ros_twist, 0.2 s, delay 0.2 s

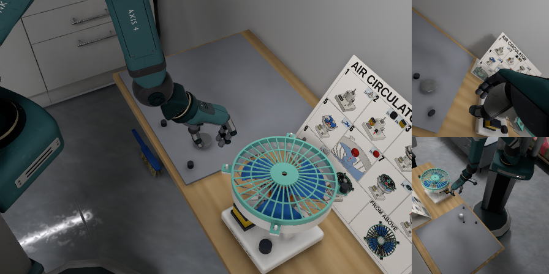R 351 -298 157, 0 -1 -100, 67 -74 1, 28, tips 15 25 124, 21 68 125, 4 69 125. Base. Camera -249 -594 926, 59 30 -75, 45 -89 -1

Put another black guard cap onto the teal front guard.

twist: {linear: {x: 0.011, y: 0.127, z: -0.184}, angular: {x: 0.02, y: -0.03, z: 0.21}}
gripper: {position: 0.028}
thumb: {thumb_x: 0.000, thumb_y: 0.000, thumb_z: 0.000}
index: {index_x: 0.000, index_y: 0.000, index_z: 0.000}
middle: {middle_x: 0.000, middle_y: 0.000, middle_z: 0.000}
cmd_vel: {linear: {x: 0.000, y: 0.000}, angular: {z: 0.00}}
